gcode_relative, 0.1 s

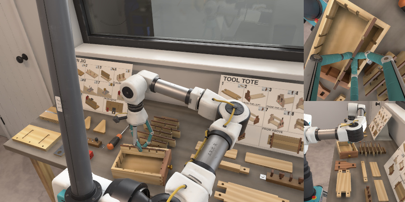R 429 77 86, -3 -1 -100, 98 17 -3, 1, tips 0 -10 199, 5 2 199, -5 3 199. Base. Camera -216 -365 831, 73 41 -55, 44 -89 -9

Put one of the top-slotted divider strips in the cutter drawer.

G91 G1 X0.0 Y0.0 Z0.0 A0.0 B0.0 C0.0 S0.0
